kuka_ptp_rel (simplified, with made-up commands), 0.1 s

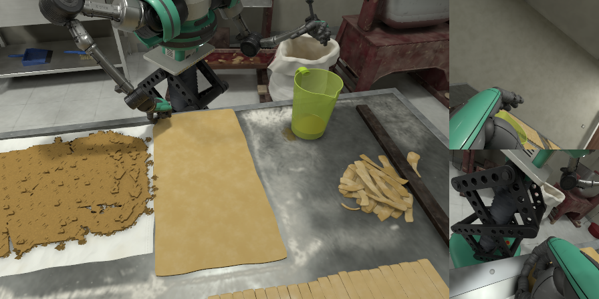R joints 37 124 -82 136 137 -47 -115, 131 -332 3, -14 3 -99, -4 100 3, 0, tips 17 36 107, 19 50 108, 6 44 71, -10 40 63, -21 39 57. L joints 29 14 3 105 100 -63 14, 518 85 288, -18 -98 -4, -91 18 -38, 96, tips 15 12 123, 21 -106 124, 4 -106 125, -13 -107 122, -28 -104 102. Torso joints 220. Camera 901 -980 783, -41 59 -70, 82 57 -1

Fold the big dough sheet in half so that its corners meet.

R: PTP_REL {A1 0.52, A2 1.03, A3 1.04, A4 0.74, A5 0.48, A6 -0.98, A7 0.77}
R: SET_thumb({thumb_x -0.4, thumb_y 0.2, thumb_z -0.9})
